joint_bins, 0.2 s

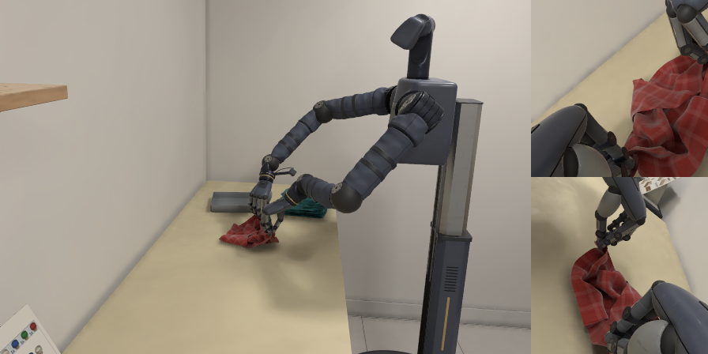R joints 77 30 -125 64 -18 31 85, 570 -140 82, 1 8 -100, 21 97 8, 0, tips 14 42 124, 22 47 124, 4 52 126, -13 47 122, -28 49 109. L joints 39 20 -77 92 2 -74 79, 523 28 81, 9 1 -100, -100 -4 -9, 0, tips 12 -40 123, 21 -44 123, 3 -50 126, -13 -47 122, -28 -49 110. Torso joints 848. Base. Camera 357 1784 726, 10 -96 -24, -99 -11 3

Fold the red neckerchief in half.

130 130 127 132 128 125 129 1 128 128 128 128 128 128 128 128 128 128 128 128 128 128 128 128 130 128 130 127 128 128 0 128 128 128 128 128 128 128 128 128 128 128 128 128 128 128 128 128 128 128
